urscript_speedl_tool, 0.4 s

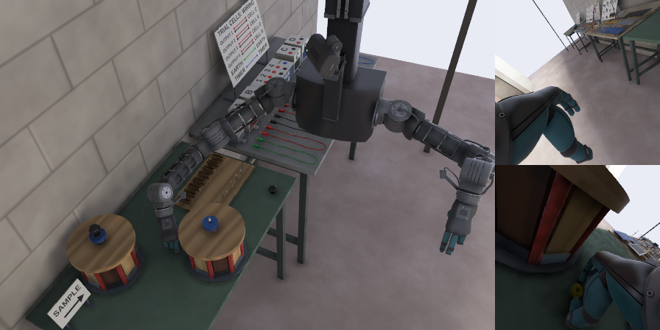R -363 1431 1002, 0 100 0, 22 0 -98, 22, tips 16 21 106, 17 73 108, 6 43 74, -10 40 66. L 538 1151 794, 3 100 2, 43 -3 90, 71, tips 15 -4 124, 24 -90 125, 6 -89 125, -10 -41 66. Base. Camera 1434, -4 71 70, 100 6 0

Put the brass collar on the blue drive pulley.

speedl(in_tool([-0.001, 0.001, 0.018, -0.01, -0.03, 0.00]), a=5) # right
rq_move(195) # right
set_thumb([0.000, 0.000, 0.000]) # right
set_index([0.000, 0.000, 0.000]) # right
set_middle([0.000, 0.000, 0.000]) # right
set_ring([0.000, 0.000, 0.000]) # right
speedl(in_tool([0.000, 0.000, 0.000, 0.00, 0.00, 0.00]), a=5) # left
rq_move(68) # left
set_thumb([0.000, 0.000, 0.000]) # left
set_index([0.000, 0.000, 0.000]) # left
set_middle([0.000, 0.000, 0.000]) # left
set_ring([0.000, 0.000, 0.000]) # left
set_base([0.000, 0.000, 0.000])
